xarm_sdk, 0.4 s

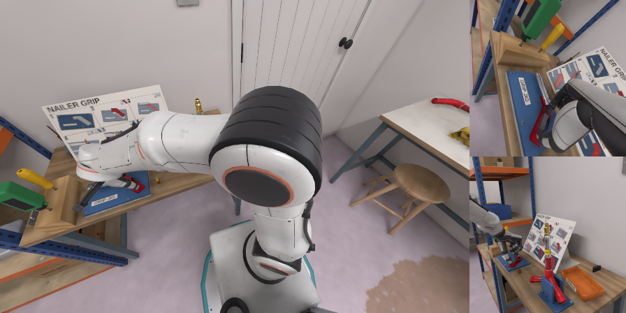R 439 445 49, 13 -13 -98, 71 70 0, 28, tips 20 32 177, 21 97 178, 10 64 89, -15 60 79, -31 60 72. Base. Camera 13 135 615, 59 -18 -78, -29 -96 0
arm.set_servo_cartesian([438.6, 445.5, 48.6, 179.9, 10.5, 134.7])
arm.set_gripper_position(172)
arm.move_thumb(20.2, 31.6, 176.6)
arm.move_index(21.0, 96.7, 177.7)
arm.move_middle(9.6, 64.1, 89.1)
arm.move_ring(-14.6, 60.4, 79.1)
arm.move_little(-31.3, 59.8, 72.0)
base.move(0.0, 0.0, 0.0)

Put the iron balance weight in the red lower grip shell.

arm.set_servo_cartesian([438.5, 445.7, 47.9, 180.0, 10.5, 134.7])
arm.set_gripper_position(280)
arm.move_thumb(21.8, 21.5, 176.6)
arm.move_index(21.5, 111.4, 177.7)
arm.move_middle(8.9, 62.4, 103.2)
arm.move_ring(-14.5, 58.2, 88.2)
arm.move_little(-30.1, 56.1, 82.8)
base.move(0.1, -0.1, 0.0)
